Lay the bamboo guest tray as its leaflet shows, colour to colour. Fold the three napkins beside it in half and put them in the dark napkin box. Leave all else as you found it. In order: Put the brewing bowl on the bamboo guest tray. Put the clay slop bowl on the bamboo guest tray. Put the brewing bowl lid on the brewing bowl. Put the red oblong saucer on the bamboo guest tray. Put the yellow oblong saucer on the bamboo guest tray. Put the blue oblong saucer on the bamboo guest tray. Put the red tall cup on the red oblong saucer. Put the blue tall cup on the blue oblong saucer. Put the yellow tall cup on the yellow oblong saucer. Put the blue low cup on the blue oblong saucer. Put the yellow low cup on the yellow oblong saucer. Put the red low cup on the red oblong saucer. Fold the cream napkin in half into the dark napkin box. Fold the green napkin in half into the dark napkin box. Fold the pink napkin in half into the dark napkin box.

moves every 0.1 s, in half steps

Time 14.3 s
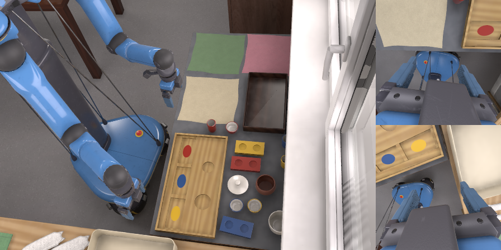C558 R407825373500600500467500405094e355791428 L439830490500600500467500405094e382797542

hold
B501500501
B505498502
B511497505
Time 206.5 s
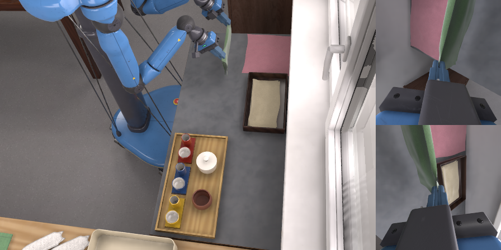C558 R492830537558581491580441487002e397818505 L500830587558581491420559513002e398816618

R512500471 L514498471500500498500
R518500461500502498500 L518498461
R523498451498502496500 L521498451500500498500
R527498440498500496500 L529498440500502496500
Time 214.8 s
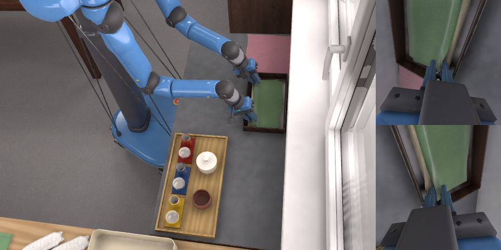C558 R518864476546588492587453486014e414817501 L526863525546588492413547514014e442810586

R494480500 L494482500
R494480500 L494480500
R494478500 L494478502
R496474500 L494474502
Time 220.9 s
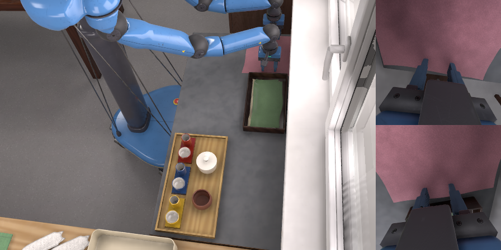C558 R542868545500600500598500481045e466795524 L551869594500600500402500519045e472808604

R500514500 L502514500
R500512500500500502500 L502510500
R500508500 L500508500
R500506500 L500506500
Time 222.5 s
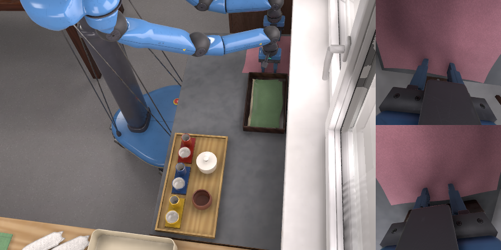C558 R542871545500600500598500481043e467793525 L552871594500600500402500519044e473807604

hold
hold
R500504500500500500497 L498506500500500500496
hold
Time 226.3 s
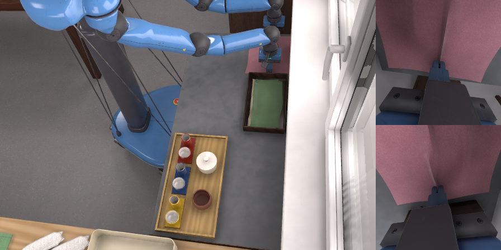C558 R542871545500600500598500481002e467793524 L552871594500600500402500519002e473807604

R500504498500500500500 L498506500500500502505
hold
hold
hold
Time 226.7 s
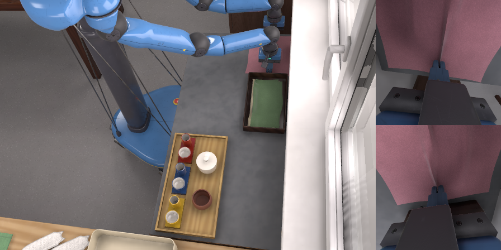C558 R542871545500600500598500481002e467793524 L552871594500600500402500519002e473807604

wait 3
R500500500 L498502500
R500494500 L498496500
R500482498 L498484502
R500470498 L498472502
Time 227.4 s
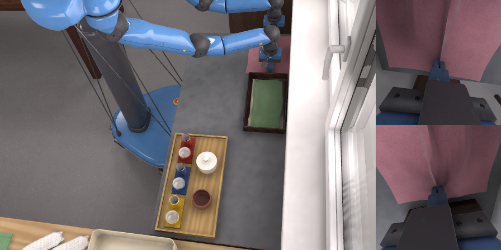C558 R542869545500600500598500481002e466794524 L552869594499600500402499519002e473807604

R498466500500500498500 L498466500500500498500
R498468500498500496500 L498466500500500496500
R500472500497500490500 L500470500497500490500
R502474500497498486500 L500474500497500486500
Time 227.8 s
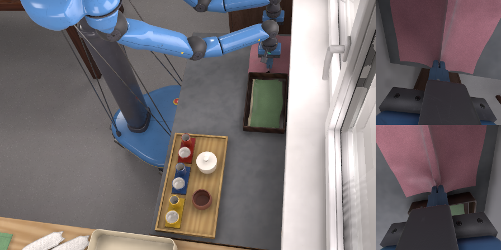C558 R542862545504600500598496481002e463798524 L552862594504600499402504519002e470809605

R500470498497498480500 L498470502497498480500
R500464498497500476500 L500464502497498476500
R498458498494500472500 L498458500496498472500
R500454500494498470500 L498454500496498470500
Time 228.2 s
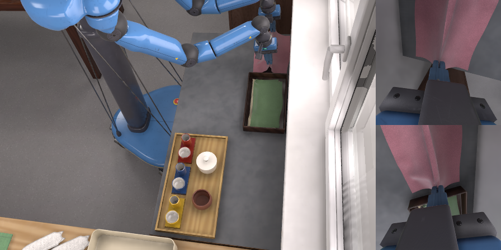C558 R542854545522598497596478483002e454807523 L551854594521598496404522517002e462815606

R500452500494498468500 L498450500494500468500
R502450500494500468500 L498450502494500468500
R502452498494500470500 L498452502496498470500
R500452498494498472500 L498454498496498472500
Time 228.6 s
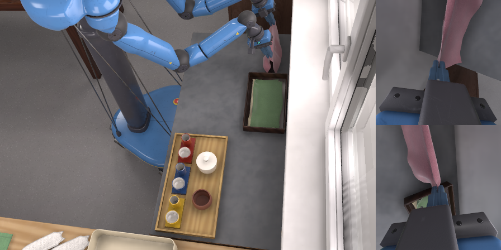C558 R542843545544590493588456485002e445813523 L551843594544590492412544515002e452820607

R500452494495498474500 L498452496497498474500
R497452490495500476500 L498450492497500476500
R497454482497502478500 L497452484497500478500
R496458470497500480500 L496458472497500480500
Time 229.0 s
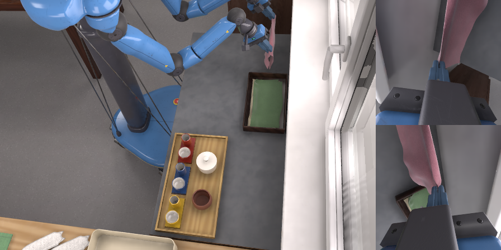C558 R542832543560580491579440487002e439817521 L550832592559580490421560513002e445823608

R495474452497500488500 L495474454497500488500
R492488436 L492490436
R492498428500502498500 L492498430500500498500
R492500428 L492500430
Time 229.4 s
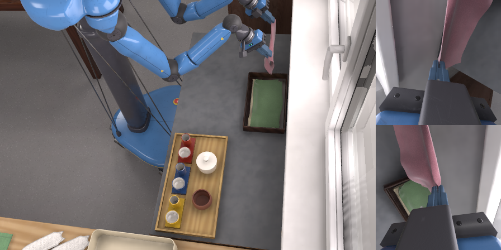C558 R540829530564576490575435488002e434820516 L549829579564576489425565512002e444823604

R492500428500500498500 L492500430
R492500428 L492500430
R492500430 L490500430
R492500430 L490500430500500498500
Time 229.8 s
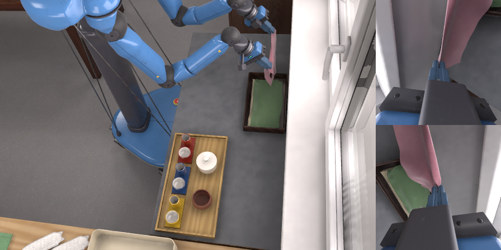C558 R538829514565576490575434488002e431822510 L547829564564576489425565512002e445822599

R492500430 L492500430
R492498428498500498500 L492500430
R492500428 L492500430
R492500430 L492500430
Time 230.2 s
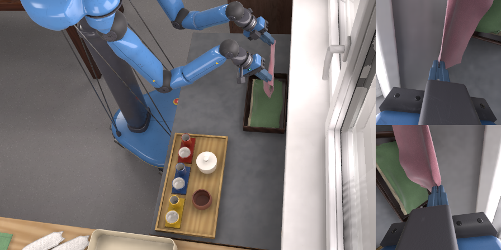C558 R536829499565575490574434488002e428823505 L545829548565575489426566512002e446821592

R490498430500502498500 L492498430500500498500
R490500430 L492498432
R492500432 L492498434
R494500436 L492502436
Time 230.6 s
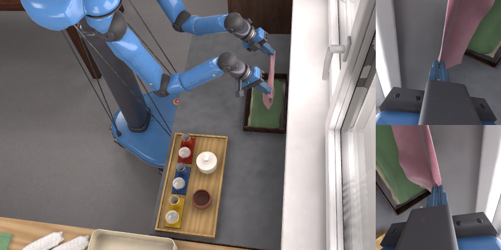C558 R534829483566575490574433488002e427824501 L543829533566575489426567512002e448818585

R501504446498500498500 L499506448500500498500
R508512458 L510510459
R518516471500500496500 L519516475500500498500
R527520484500500496500 L527522486500500496500
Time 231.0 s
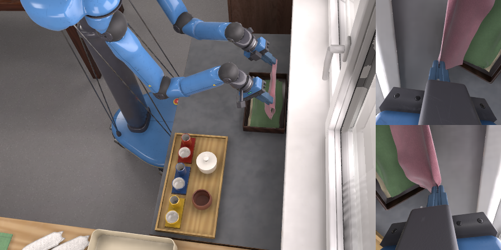C558 R536831474567573490573432488002e427823498 L544831523567574489427568512002e450815580

R530522492498502496500 L532524494500500496500
R530522494498502496500 L532524496500500496500
R528522494500500496500 L528522498500500496500
R524518495500500496500 L524520499500500496500
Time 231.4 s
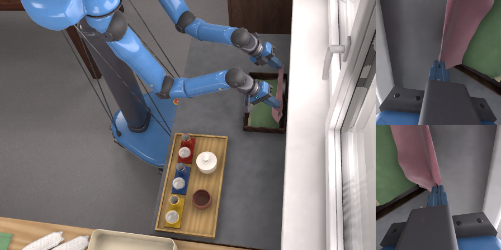C558 R543837472569572489571430488002e430822497 L551836521569572489429570512002e452814579

R516512497500500496500 L518514499
R510506497 L512508499
hold
R500500500
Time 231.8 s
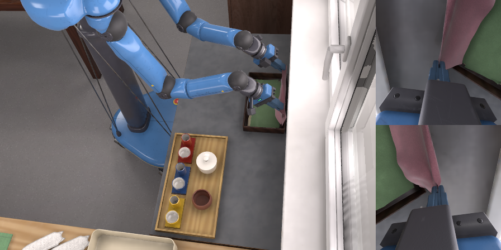C558 R545838471570570489570429489002e431822497 L554838521569571488430570512002e453813579

L500500502
hold
hold
hold
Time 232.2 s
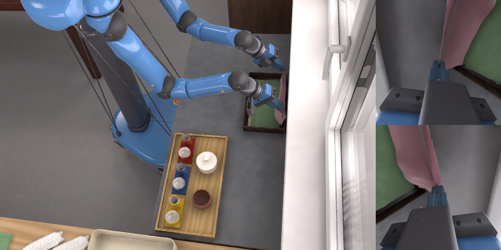C558 R545839472570571489570429489002e431822497 L554838521569571488430570512002e453813579

hold
hold
hold
hold
R502502500500500498500 L502502502500500498500
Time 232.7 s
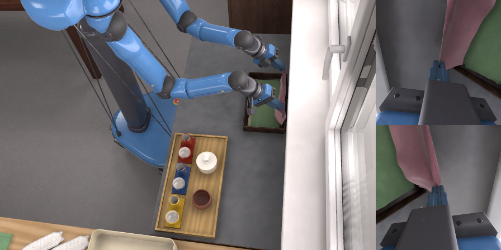C558 R545839472570570489569429489002e431822497 L554838521570571488430571512002e453813579

R504506498 L504506500500500496500
R506510498498500496500 L506510500498498494500
R508510498498502494500 L506512500498500494500
R502512500500502494500 L502512502500500496500
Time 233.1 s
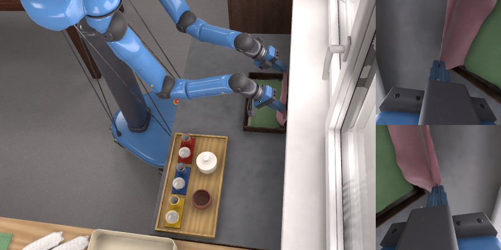C558 R547841471572568488567427489002e430822497 L555841521572568487433573511002e453813579

R496510500 L496510502
R486506501500500502500 L486508503500500502500
R478504503500500506500 L476504503502500504500
R474502503500500506500 L474502503502500506500
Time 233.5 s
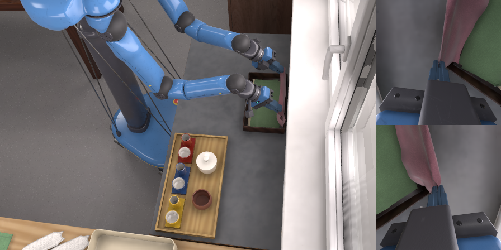C558 R543843472571569489568428489002e427823498 L551843521571570488431572511002e451815580

R474502503500500506500 L476502505500500506500
R482502501500500504500 L482502505500500506500
R488502501500500504500 L488502503
hold
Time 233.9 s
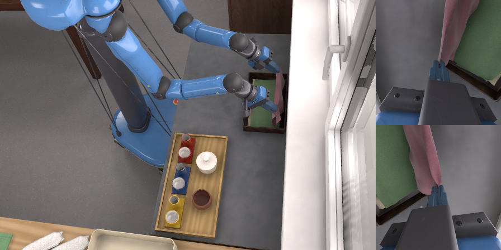C558 R540843472569572489571430489002e425824498 L548843522568572488429569511002e449816581

hold
R500500500
hold
hold
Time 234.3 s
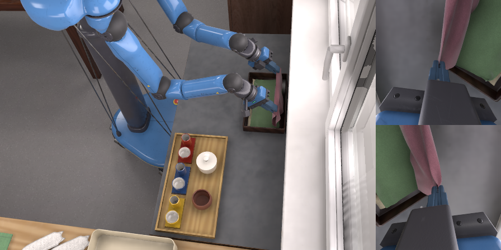C558 R540843472569572489571430488002e425824498 L548843522569572488429570511002e449816581

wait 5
R496502500 L496502500
R492506500500500502500 L492506502500500502500
R486510501500500504500 L484510503502500506500
R480516503500500506500 L480516503502500506500
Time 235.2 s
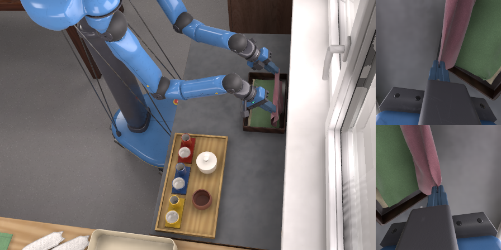C558 R538845473568573489572432488002e424824498 L546844522567573488428568512002e449816581

R478520503500500508500 L478520503500500506500
R476520503500500508500 L476520505500498508500
R476518503502502508500 L476518505502498508500
R478518503502502506500 L478518503502500508500
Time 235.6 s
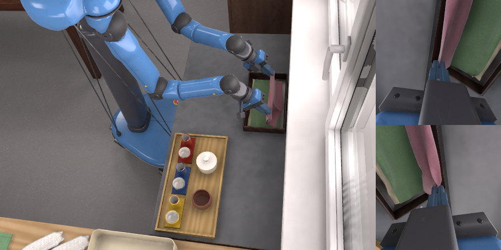C558 R533849474563577490576436487002e421825499 L541849523563577490424564512002e446818583

R484512501500500504500 L484514503
R490508501500500504500 L490508503500500502500
L496504500500500502500
hold
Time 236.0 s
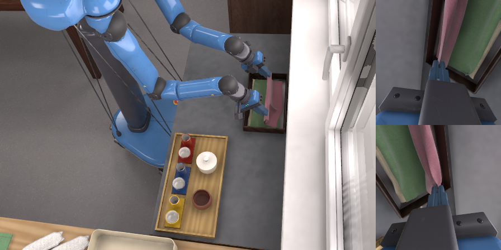C558 R531851474561579490577438487002e420825499 L539851523561579490422562512002e446818583

hold
hold
R496502500500500502500 L496500502500500502500
R492504500 L492504502
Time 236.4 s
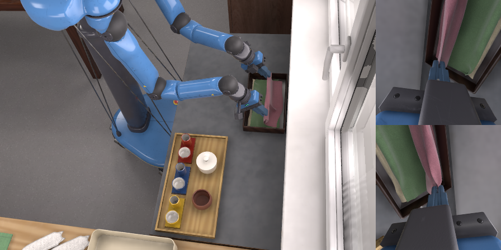C558 R530852474560579490578439487002e420825499 L538851523560579490422561513002e446818583

R486510501500500506500 L486510503500500506500
R480514503501500510500 L480514503503500510500
R478518503501500510500 L476518503503500510500
R476518503501500510500 L474520505503500510500
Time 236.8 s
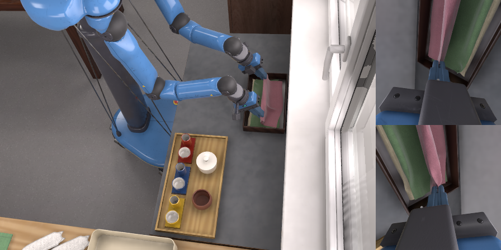C558 R526855475555583491582444487002e419826500 L534855524555583491418555513002e445819584

R474520503503500512500 L474518505503500512500
R474520503503500512500 L476518503501500512500
R478518501501500510500 L480518503501500510500
R484516501501500510500 L484516503503500510500
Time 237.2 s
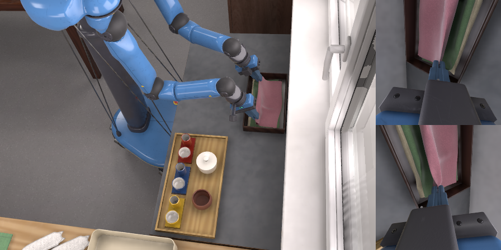C558 R521859475548587492586451486002e417826500 L529859525548587492414549514002e444819584

R486514503501500510500 L486516503503500510500
R488514501500500508500 L488514503500500508500
R488514501500500508500 L488514503500500506500
R490514503500500508500 L488514503502500508500
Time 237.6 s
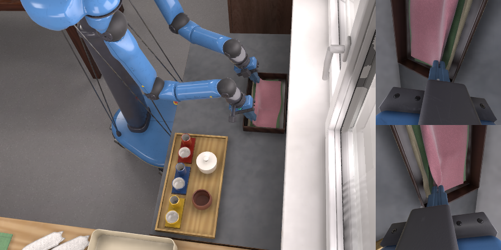C558 R518862476543590493589457486002e417826500 L526862525543590492411543515002e444819584

R492510502 L492510502
R494506500502502504500 L496506502500500504500
hold
R500500500500500500500
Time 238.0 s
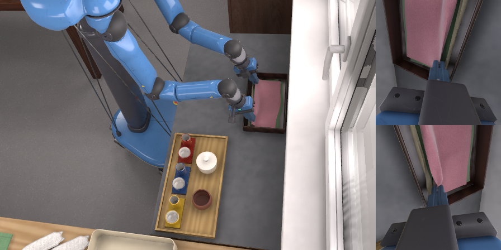C558 R517864476540591494590459485002e418826500 L525864525540591493410541515002e444819584

hold
hold
R496498498 L496498500
R492494500 L492494500
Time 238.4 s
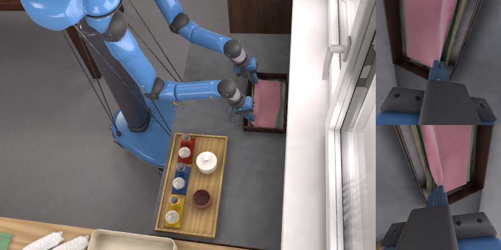C558 R517864476541591494590459485002e417826500 L525863525540591493410541515002e444819584

R492492500 L492492502
R494494500500500500514 L494494502500500500514
R496496500500500500512 L496498502500500500512
hold
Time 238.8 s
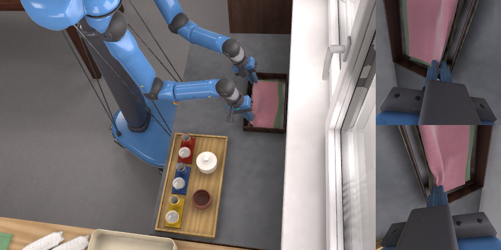C558 R516863476541591494590459485006e416826500 L524863526540591493410541515015e443820585

L500498500
hold
hold
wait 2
R498494500 L498496500
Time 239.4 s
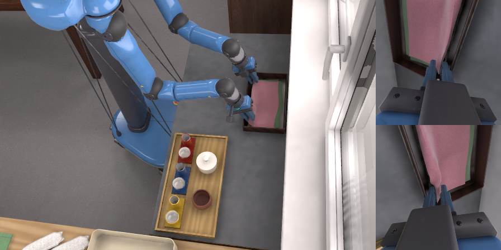C558 R516863476541591494590459485014e416826500 L524862526540591493410541515014e443820585

R496490500 L496490500
R494486500 L494484500500500498500
R492482502500500498500 L492482500
R492478502498500496500 L492480502500500498500
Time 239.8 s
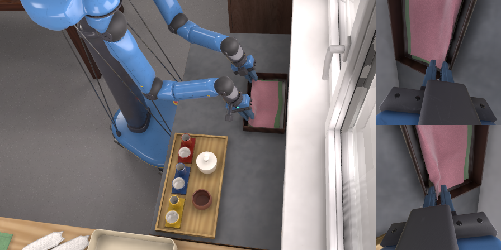C558 R515859476541591494590458485014e416826501 L523859526541591493410542515014e442820585

R492478500498500496500 L494478502500500496500
R494476500500500494500 L494474500500500494500
R494474500500500494500 L492472500500500494500
R494478500500500494500 L494478500500500494500
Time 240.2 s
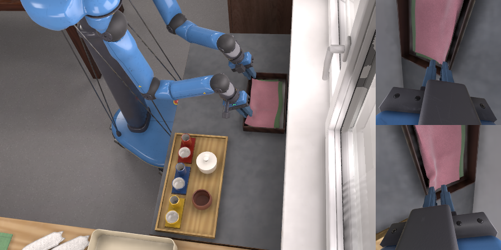C558 R513854477545589493588454486014e413827501 L521854526544589492412545515014e440821586

R496486500 L498486500
R498492500 L500494500500498498500
L500498500
L500500500500500500500
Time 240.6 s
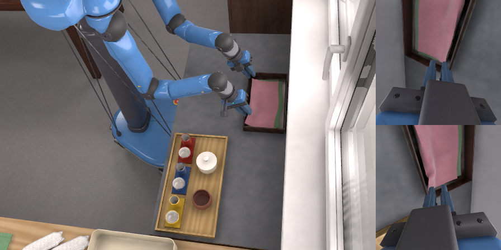C558 R512852477547588493587453486014e413827501 L521852526546588492413547514014e440821586

hold
R500500502500500500503 L498498500500500500503
R498498502 L496498504
R492496502500500498509 L493496510500500498510
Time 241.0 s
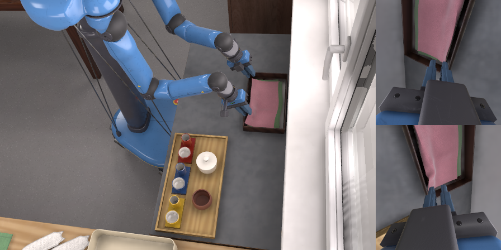C558 R512852477547588493587453486014e413827501 L520852527547588492413547514020e440821586

R484492503500500496500 L485492517
R478488505500500496518 L477488525500500496512
R470484506498500496500 L472484534500500494500
R462482508498500494513 L468482540498500494512
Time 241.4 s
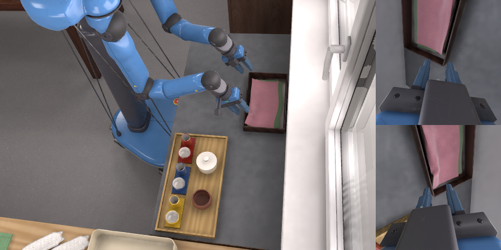C558 R507849478550586492585450486042e407828503 L515849533550586492415550514043e435824591

R459480510500500492500 L466480542498500494500
R459478510500500492513 L464480542500500494512
R457478510500500494500 L464480542500500492500
R456478508500500494513 L464480542500500492512
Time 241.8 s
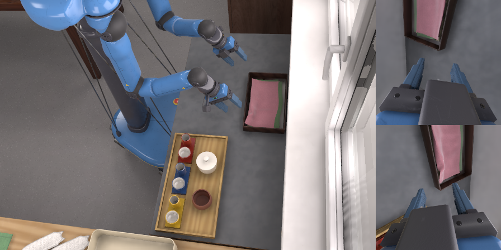C558 R497844481554584491582445486068e397828506 L507844543554583490418555513067e426827600

R456478508498500492500 L464480542500500494500
R457480510498500492511 L464480542500500494512
R459480510500500494500 L464480542500500494500
R462480508500500494507 L466482540500500494507
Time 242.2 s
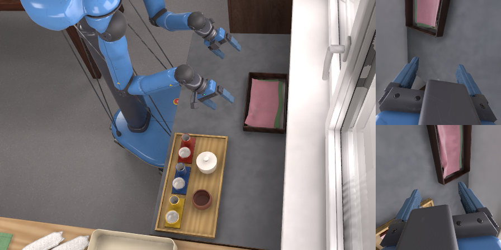C558 R488840483559580490579440487091e385827509 L499840552558581490420559513090e417828609

R468484508 L472484536500500494500
R476488505500500496500 L478486527500498496503
R484492503 L485492519500498498500
R492496502 L493496510500500498500
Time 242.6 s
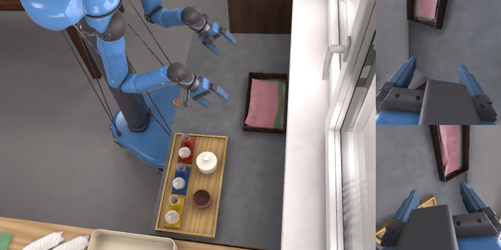C558 R483837484561579490578438487092e379826511 L495837558561579490422561512094e412828615

L496498506
R500500500
hold
hold
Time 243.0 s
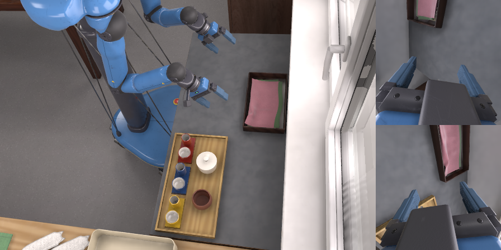C558 R483837484561579490578438487092e378826511 L495837558561579490422562512094e411828616

hold
hold
hold
hold
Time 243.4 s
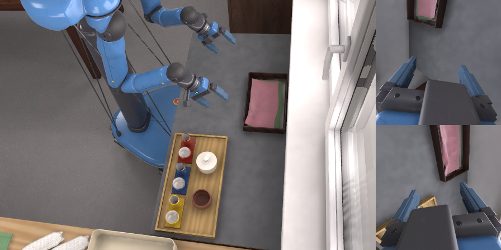C558 R483837484561579490578438487092e378826511 L495837558561579490422562512094e411828616

done
